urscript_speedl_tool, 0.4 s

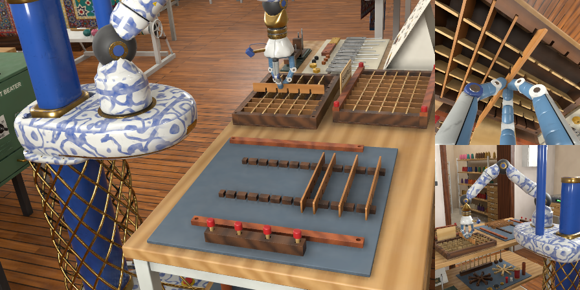R 132 594 1615, 1 100 -1, 39 0 92, 0, tips 0 -10 147, 5 4 146, -6 4 146. Base. Camera 671, -5 44 90, 99 12 0

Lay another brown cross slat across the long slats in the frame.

speedl(in_tool([0.003, -0.001, 0.002, 0.08, 0.03, -0.03]), a=5)
rq_move(240)
set_thumb([0.000, 0.000, 0.000])
set_index([0.000, 0.000, 0.000])
set_middle([0.000, 0.000, 0.000])
set_base([0.000, 0.000, 0.000])
